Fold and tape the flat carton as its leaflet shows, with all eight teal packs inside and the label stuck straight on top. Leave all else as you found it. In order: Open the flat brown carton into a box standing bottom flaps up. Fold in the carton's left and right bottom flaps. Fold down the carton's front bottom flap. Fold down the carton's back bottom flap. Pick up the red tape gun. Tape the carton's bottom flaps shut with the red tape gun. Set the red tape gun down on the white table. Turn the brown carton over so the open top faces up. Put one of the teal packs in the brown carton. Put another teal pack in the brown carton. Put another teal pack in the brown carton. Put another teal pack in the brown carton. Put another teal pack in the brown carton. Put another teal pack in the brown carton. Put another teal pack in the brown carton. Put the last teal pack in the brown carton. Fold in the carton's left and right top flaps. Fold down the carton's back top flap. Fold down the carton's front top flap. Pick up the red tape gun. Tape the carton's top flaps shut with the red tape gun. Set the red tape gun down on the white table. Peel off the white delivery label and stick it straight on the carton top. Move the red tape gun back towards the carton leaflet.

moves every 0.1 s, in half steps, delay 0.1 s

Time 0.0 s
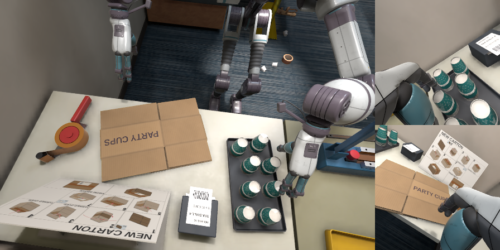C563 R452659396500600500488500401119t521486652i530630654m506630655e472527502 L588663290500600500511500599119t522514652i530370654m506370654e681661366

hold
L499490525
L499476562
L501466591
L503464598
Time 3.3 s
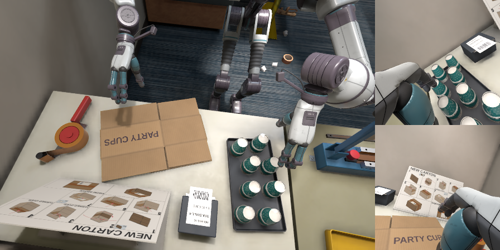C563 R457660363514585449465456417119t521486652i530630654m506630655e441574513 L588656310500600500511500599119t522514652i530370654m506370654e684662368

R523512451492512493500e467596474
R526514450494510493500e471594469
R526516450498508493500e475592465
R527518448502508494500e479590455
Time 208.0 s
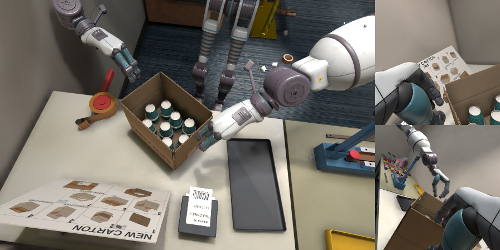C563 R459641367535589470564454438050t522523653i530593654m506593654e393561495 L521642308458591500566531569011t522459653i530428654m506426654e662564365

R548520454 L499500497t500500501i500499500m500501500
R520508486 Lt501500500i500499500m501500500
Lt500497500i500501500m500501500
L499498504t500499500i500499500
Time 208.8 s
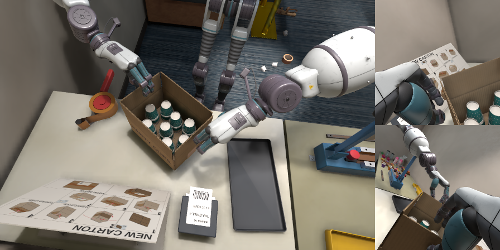C563 R469644356534588468564453439050t522523653i530593654m506593654e396563483 L521646308457590500565531569009t522457653i530427654m506427654e662569365

R500500500
L500500500
hold
hold
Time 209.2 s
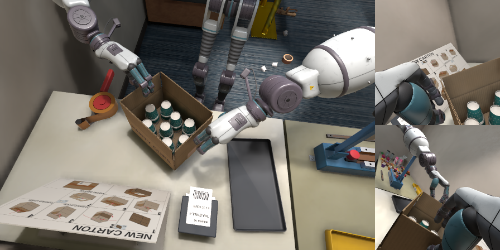C563 R469644356534588468564453439050t522523653i530593654m506593654e396563483 L521646308457590500565531569010t522457653i530427654m506427655e662569365

R521502480 L477498521503502497500
R538502463 L456496541506502496500
R544508459 L448502546508502497500
R535516466t500502500 L454514540508500497500e468506489
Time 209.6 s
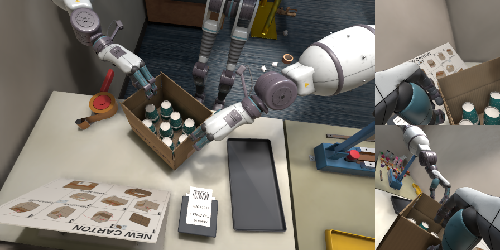C563 R473644352534588468564453439052t521521653i530593654m506593654e397564478 L517646311458591502566529569010t522457653i530427654m506427655e659568364

R532520472 L460520536508502497500e466506489
R530524473t500504500 L463526535508502497500i500499501e466510489
R527534476 L469538529510502497500
R521536478t501507499 L472540521510500497500
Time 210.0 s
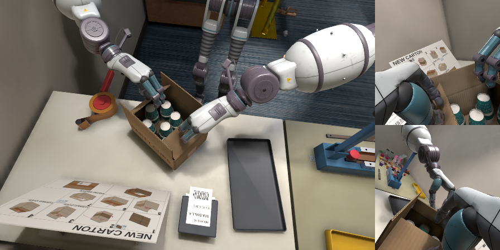C563 R480648346534589468564454439054t521519654i530593654m506593654e400565469 L509649319461592507567523570009t520456653i530427654m506427655e653570362

R518538481 L479542515508500497500t503502501
R514542486t501507499 L483544515508502497500t503502501
R509544493 L489544511508502497500t504502501
R506540496 L492538503507500498500t503503501
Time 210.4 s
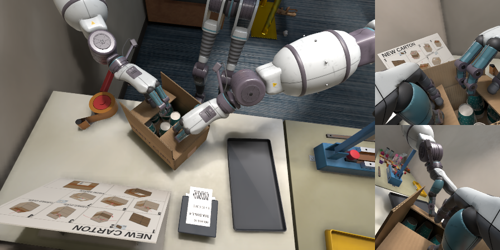C563 R483655343534589468564454439048t521524653i530593654m506593654e402571464 L505657323463592513568517571008t520455653i530426655m506427655e647572360

R503528499t500500501 L495526502t502503501
Rt500498501 L499516502503500499500t499501500
Rt500497501 Lt499500500
Rt500496500
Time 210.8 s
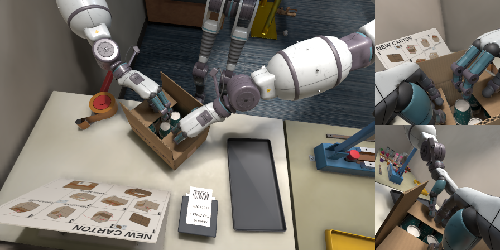C563 R484661342534588468564453439045t521527653i530593654m506593654e403576464 L503662323464592516568515572011t523458654i530426655m506428654e644574360

Lt499499500m500498501
R497498501t500495500 L503500499
R494476504t500494501 L503480497497500503500e512492503
R488452508 L509456493490500505500e526490506
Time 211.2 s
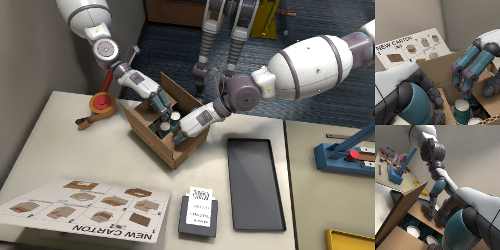C563 R484660342534588468564453439047t521526653i530593654m506593654e403576464 L504661323464592516568515571010t521457654i530426655m506427654e644573360

R477436519t500494501 L523440481487498506500
R473438524501500503500 L535438475490500505500t500497500i500504500m500503500
R483442504510500508500 L541440473500502506500t500494500i500506500m500506500
R502448479516500515500t500501500e522390450 L540446479510504506500i500507500
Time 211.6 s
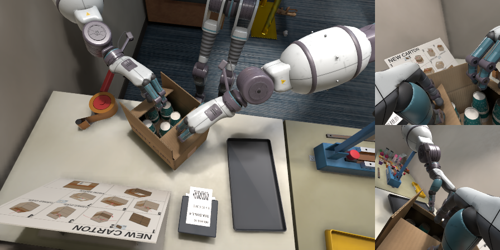C563 R479647346533589468564454439052t521520654i530593654m506593654e400567469 L508649319460591508568523570007t522456654i530428655m506427655e651570361

R506464472516500515500t500502499e527410448 L533466481513502505500t500494499i500506499m500506499
R504486484e515454472 L518486488t500497499m500502499
Rt500502500e506486491 L503498499502500501500t500494498i500505498m500503499
Lt501492497i500506498m500502499
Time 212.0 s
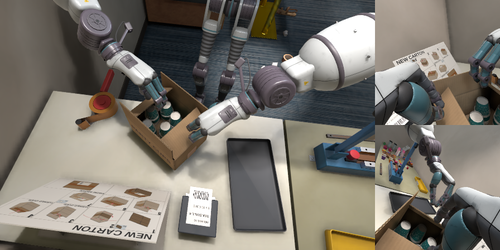C563 R480642342526593476567464435051t521522653i530593654m506593654e403550461 L514643316458589515568520571000t522450653i530434655m506433654e654556362

Lt500497499i500502499m500501500
R500500500
Lm500499500
hold
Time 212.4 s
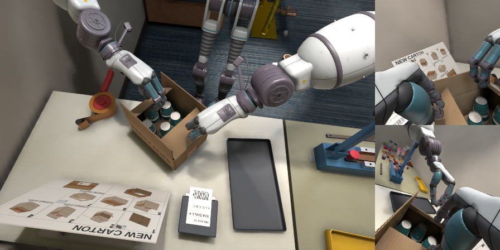C563 R480642343526593476567464435050t522523653i530593654m506593654e403550461 L513643317458589514568521571000t521449653i530434654m506435654e654556362

R503500499
L499500502
hold
L502500501
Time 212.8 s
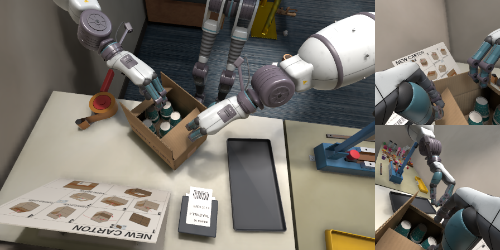C563 R480641342526593476567464435050t522523653i530593654m506593654e404550461 L514643317458589514568521571000t521449653i530434654m506434654e654556362

R500500500
Ri500501500
Rt499490501i500513499m500506500
Rt499469499i500536494m500520499
